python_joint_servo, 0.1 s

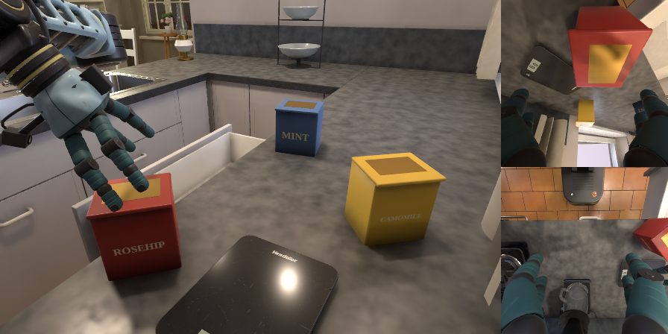R joints 130 3 -107 62 131 -98 -34, 475 13 1196, 0 0 -100, 0 100 0, 112, tips 19 -66 131, 19 66 131, -19 66 131, -19 -66 131. L joints 99 56 -83 115 67 -106 6, 505 289 1093, 39 37 -84, -69 72 0, 112, tips 19 80 122, 19 -80 122, -19 -81 122, -19 80 122. Torso joints 701. Camera 834 44 1283, -47 75 -46, 85 52 -2
right.servo_j([2.265, 0.049, -1.861, 1.079, 2.288, -1.706, -0.595])
right.gripper.move(0.112)
right.move_thumb(0.019, -0.066, 0.131)
right.move_index(0.019, 0.066, 0.131)
right.move_middle(-0.019, 0.066, 0.131)
right.move_ring(-0.019, -0.066, 0.131)
left.servo_j([1.720, 0.986, -1.450, 2.010, 1.171, -1.855, 0.105])
left.gripper.move(0.112)
left.move_thumb(0.019, 0.080, 0.122)
left.move_index(0.019, -0.080, 0.122)
left.move_middle(-0.019, -0.081, 0.122)
left.move_ring(-0.019, 0.080, 0.122)
torso.move(0.701)

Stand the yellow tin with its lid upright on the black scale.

right.servo_j([2.265, 0.050, -1.860, 1.080, 2.288, -1.707, -0.595])
left.servo_j([1.723, 0.954, -1.481, 1.785, 1.010, -1.719, -0.100])
left.move_index(0.019, -0.081, 0.122)
left.move_ring(-0.019, 0.081, 0.121)
